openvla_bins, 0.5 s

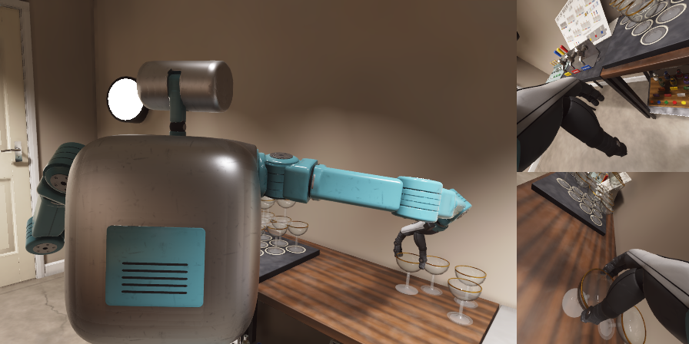R 463 265 1091, -5 99 16, -42 -17 89, 75, tips 16 2 125, 21 91 126, 4 92 125. L -328 264 1161, -4 99 16, 4 16 -99, 88, tips 15 5 124, 21 -98 125, 4 -98 125. Base. Camera 555, 4 -99 -16

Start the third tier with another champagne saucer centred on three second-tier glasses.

61 76 164 128 124 127 159 128 128 128 128 128 128 128 128 128 128 128 128 128 128 128 234 128 128 128 128 128 128 128 128 128 128 128 128
